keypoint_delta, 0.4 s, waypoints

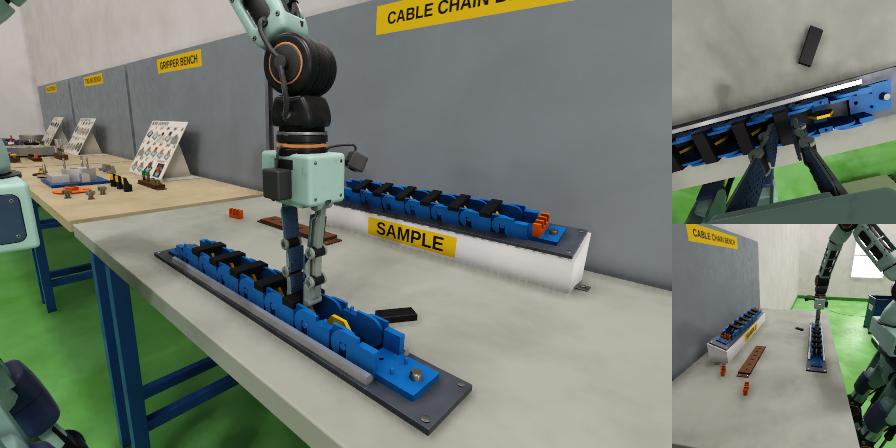R -40 219 480, 1 100 0, 71 0 -70, 22. Base. Camera 282, 1 26 97, 100 -2 0

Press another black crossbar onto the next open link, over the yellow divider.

R500496501515500485484500515 B500500500
